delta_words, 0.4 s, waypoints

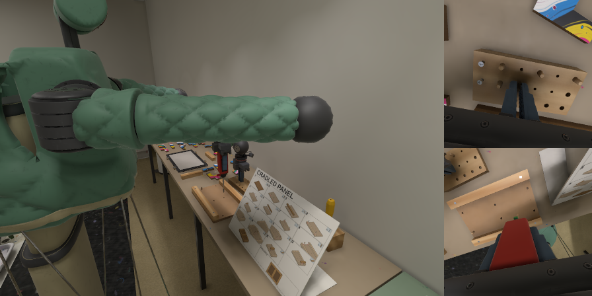R -11 467 995, -1 100 -1, 33 0 -94, 42. L 91 669 1222, 0 100 0, 45 0 -89, 6. Base. Camera 1515, -1 36 93, 100 3 0

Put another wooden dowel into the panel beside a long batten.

R up 1 close 10 L left 6 up 26 near 2 tipaway 0 close 6 B500500500
